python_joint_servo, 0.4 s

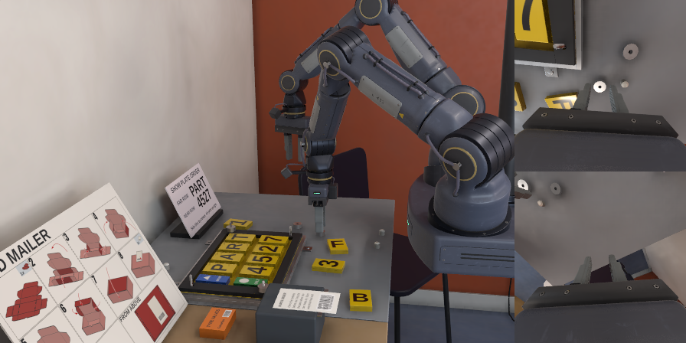R joints -5 39 -28 89 -3 50 99, 504 -338 957, 0 0 -100, 92 -40 0, 32. L joints -35 70 5 87 -33 40 67, 400 -118 831, -1 0 -100, 0 -100 0, 35. Torso joints 574. Base. Camera 202 1341 1413, 23 -93 -28, -97 -23 -4
right.servo_j([-0.091, 0.672, -0.493, 1.547, -0.049, 0.880, 1.722])
right.gripper.move(0.032)
left.servo_j([-0.617, 1.230, 0.091, 1.525, -0.574, 0.697, 1.162])
left.gripper.move(0.035)
torso.move(0.574)
base.move(0.000, 0.000, 0.000)

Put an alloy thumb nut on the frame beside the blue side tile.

left.servo_j([-0.621, 1.244, 0.079, 1.527, -0.582, 0.674, 1.171])
